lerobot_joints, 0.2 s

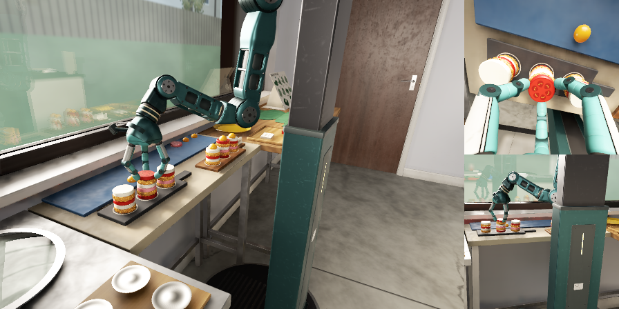R joints -55 0 115 15 -78 159, 260 304 86, 0 0 -100, -21 -98 0, 46, tips 0 -32 152, 28 16 152, -26 15 152. Torso joints 763. Base. Camera -292 851 426, 43 -83 -35, -88 -47 4
{"j1.pos": -54.8, "j2.pos": 0.2, "j3.pos": 115.2, "j4.pos": 15.1, "j5.pos": -78.1, "j6.pos": 158.7, "grip.pos": 31, "thumb_x.pos": 0.0, "thumb_y.pos": -31.6, "thumb_z.pos": 151.9, "index_x.pos": 27.9, "index_y.pos": 16.1, "index_z.pos": 152.2, "middle_x.pos": -25.9, "middle_y.pos": 15.0, "middle_z.pos": 151.6, "t1.pos": 763.4, "forward.pos": 0.0, "left.pos": 0.0, "turn_left.pos": 0.0}

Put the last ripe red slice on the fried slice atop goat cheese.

{"j1.pos": -54.5, "j2.pos": 0.3, "j3.pos": 115.0, "j4.pos": 15.8, "j5.pos": -78.4, "j6.pos": 157.7, "grip.pos": 32, "thumb_x.pos": 0.0, "thumb_y.pos": -32.6, "thumb_z.pos": 151.9, "index_x.pos": 28.9, "index_y.pos": 16.6, "index_z.pos": 152.3, "middle_x.pos": -26.9, "middle_y.pos": 15.5, "middle_z.pos": 151.6, "t1.pos": 763.4, "forward.pos": 0.0, "left.pos": 0.0, "turn_left.pos": 0.0}
